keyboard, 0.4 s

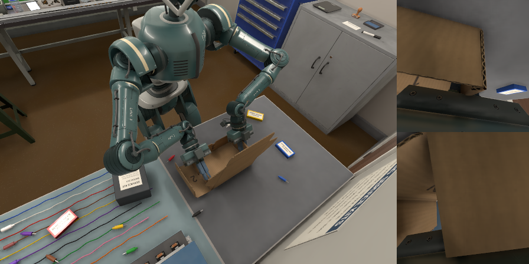R 101 758 358, 50 47 -73, 82 0 57, 2. L 275 788 500, 32 83 -46, 82 0 57, 9. Base. Camera 813, 7 79 60, 100 -9 0

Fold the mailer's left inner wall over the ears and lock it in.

R> r16 s2 i5 j4 z51 L> r21 x3
